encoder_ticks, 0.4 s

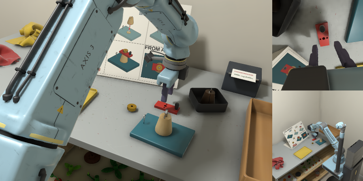R joints -2 45 -15 82 -4 63 60, 650 -64 874, 0 1 -100, -100 6 0, 41. Torso joints 453. Base. Camera -37 -213 1287, 80 30 -52, 40 -92 7
2021,2560,1882,2986,2002,2769,2736,41,453,0,0,2048

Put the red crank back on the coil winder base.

2022,2573,1885,2994,2014,2744,2741,41,453,0,0,2048
